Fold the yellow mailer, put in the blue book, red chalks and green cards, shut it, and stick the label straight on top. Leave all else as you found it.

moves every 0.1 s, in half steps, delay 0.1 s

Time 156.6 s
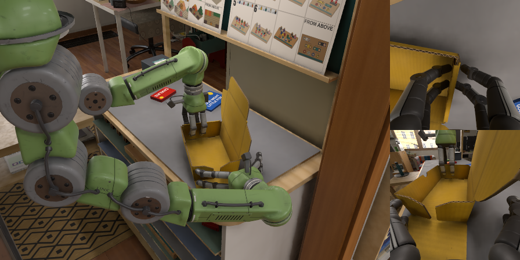C534 R521670448468528590594500534126t518402629i518598632m482599631r482401631e470626378 L496669496500600500467500594015t519517646i518487644m482483647r482504643e425618469

Lr500498499
Lm500507498r500498499
Lr500499499
Lr500499499
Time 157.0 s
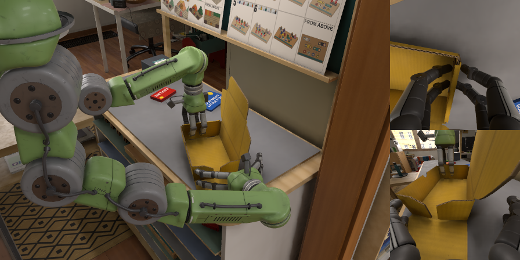C534 R521670448468528591594500533126t518402629i518598632m482599631r482401631e470626378 L496669496500600500467500594014t519517646i518487645m482484646r482506644e425618469

Li500499500m500506498r500499499
Lt500501501i500497502m500504499r500502501
Lt500497501i500501502m500501500r500504502
Lm500499500r500504502
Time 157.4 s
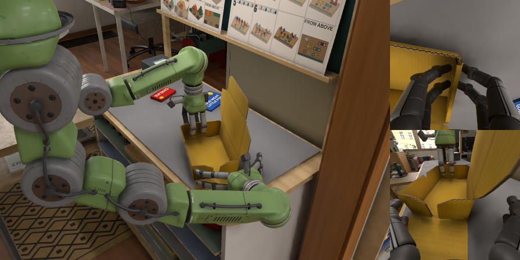C534 R521670448468528591594500534126t518402629i518598632m482599631r482401631e470626378 L496669496500600500467500594016t519517646i518485646m482484647r482510645e425618469

Lt500496500i500504500
Lt500501500i500505500
Li500502500
Lt500495498i500505498m500507498r500496499
Lt500489496i500509495m500512496r500490496
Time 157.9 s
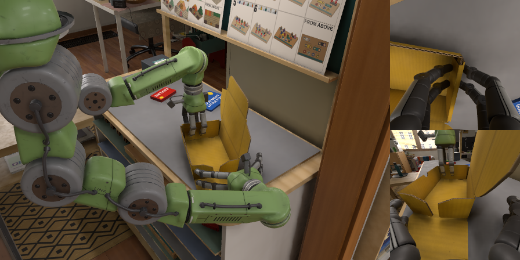C534 R521670448468528591594500534126t518402629i518598632m482599631r482401631e470626378 L496669496500600500467500594013t519517647i518489647m482483647r482512646e425618469

Lt500487495i500514493m500515494r500486494
hold
Lt500492497
R497498497500498500500 L496498499500496500500
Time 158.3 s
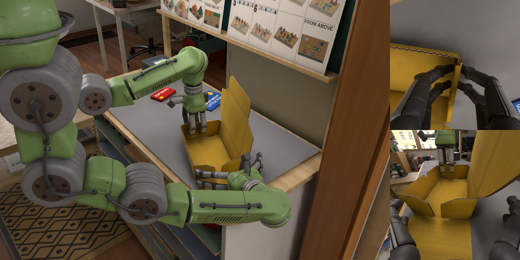C534 R521670448468528591594500534126t518402629i518598632m482599631r482401631e470626378 L496669496500600500467500594005t519512645i518491645m482487646r482508645e425618469

R493498494500494500500 L492500498500492500500
R494498492500492500500 L490500497500488500500
R497498495500490500500 L488498499501484498500
R501498496500490500500 L487496496501482498500
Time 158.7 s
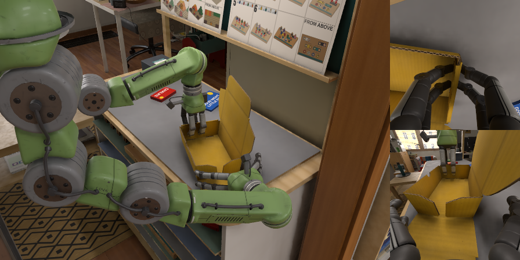C534 R521670446464527589593500537126t518402629i518598632m482599631r482401631e472626378 L495669496500600500461500592005t519512645i518491645m482487645r482508645e423618468

R504498499500490500500 L483498495500478500500
R506498500500490500500 L483498493500478500500
R506500500500490500500 L485500494500478500500
R506500500498492499500 L488500492500480500500
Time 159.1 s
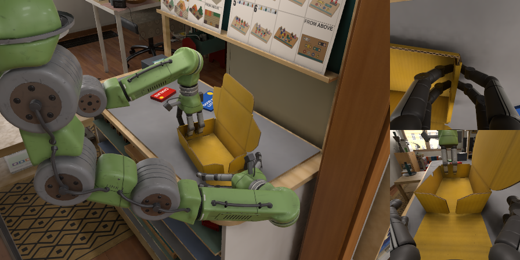C534 R522670446457527586590500544126t518402629i518598632m482599631r482401631e479624379 L492669495501600500447500585005t519512645i518491645m482487645r482508645e420619467

R508498502498492499500 L490500493500482500500
R507496504501492498500 L491498495500488500500
R505498504501494498500 L492498498498492499500
R503498503500496500500
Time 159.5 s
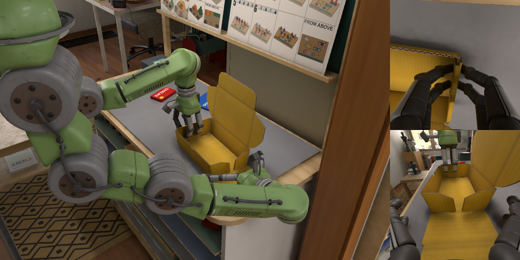C534 R524670447453527584587500549126t518402629i518598632m482599631r482401631e484622381 L491669493501600501438500579005t519512645i518491645m482487645r482508645e418619466

L496498499500498500500
hold
hold
hold
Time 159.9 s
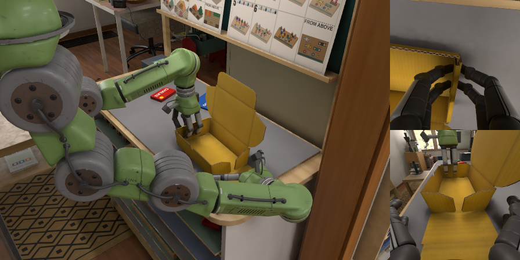C534 R524670447451527583586500551126t518402629i518598632m482599631r482401631e485621381 L490669493500600500437500578005t519512645i518491645m482487645r482508645e418619466

hold
hold
R498498499
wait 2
R495500509t500501501i500499501m500501499r500501500
R490500520498498499500t500507506i500493505m500494503r500507504
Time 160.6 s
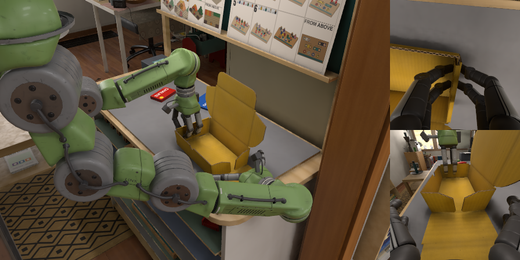C534 R524670447451527583586500550126t518402629i518598631m482599631r482402631e485621381 L490669493500600500437500578005t519512645i518491645m482487645r482508645e418619466

R488500526t500512510i500487508m500489507r500513508
R488498526501498498500t500512509i500489507m500488507r500513508
R489500524501496498500t500512509i500491506m500489507r500511508
R489500522t500511507i500490507m500490507r500511508
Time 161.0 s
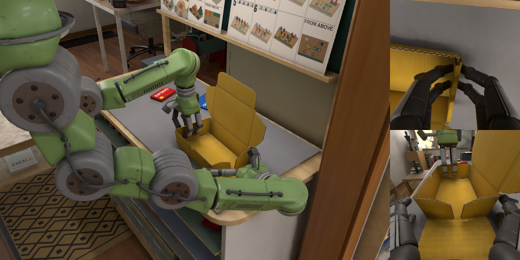C534 R522670452450528582585500552126t518416640i518586640m482587638r482415640e485621384 L490669493500600500437500578005t519512645i518491645m482487645r482508645e418619466

R494498515t500503502i500495504m500490507r500504503
R494498507t500498498i500500499m500495503r500506503
Rt500503500i500487505m500491503r500511504
Rt500505502i500485506m500492502r500512504
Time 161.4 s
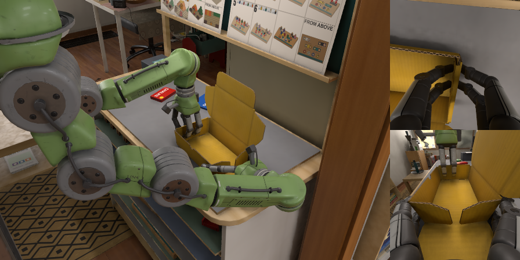C534 R521670454450528582585500552126t518419642i518584641m482578644r482424645e485622384 L490669493500600500437500578005t519512646i518492645m482487645r482508645e418619466

hold
Rt500503502i500490505m500494503r500507503
Rt500504502m500492503r500507503
Rm500491503r500509503
